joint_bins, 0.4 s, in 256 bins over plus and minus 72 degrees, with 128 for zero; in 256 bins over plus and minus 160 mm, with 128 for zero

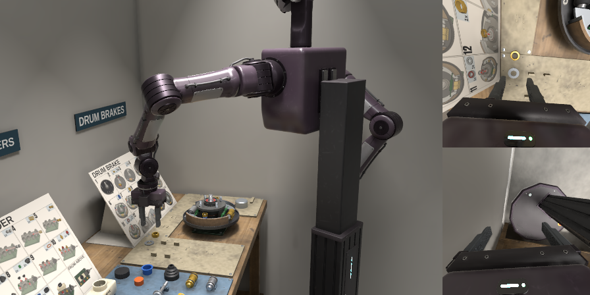R joints -56 1 1 92 0 -35 135, 26 -232 727, 0 -1 -100, -71 71 -1, 110. L joints 80 75 -119 96 -51 -6 48, 369 431 934, 0 0 -100, -87 -48 1, 45. Torso joints 924. Base. Camera -675 1167 1502, 67 -71 -24, -73 -68 -2

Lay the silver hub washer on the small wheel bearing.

128 128 128 128 128 128 128 255 127 122 120 119 137 132 127 103 128 128 128 128
